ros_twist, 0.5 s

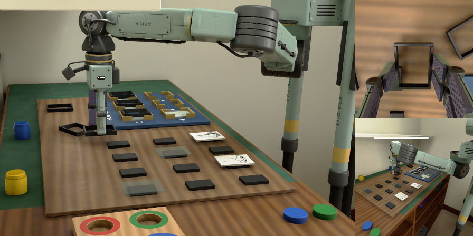R 742 66 857, 1 1 -100, -1 -100 -1, 55. Base. Camera 899 1250 1209, -28 -92 -27, -96 28 2

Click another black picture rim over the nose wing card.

twist: {linear: {x: -0.191, y: -0.123, z: 0.028}, angular: {x: 0.00, y: 0.00, z: 0.00}}
gripper: {position: 0.046}
cmd_vel: {linear: {x: 0.000, y: 0.000}, angular: {z: 0.000}}
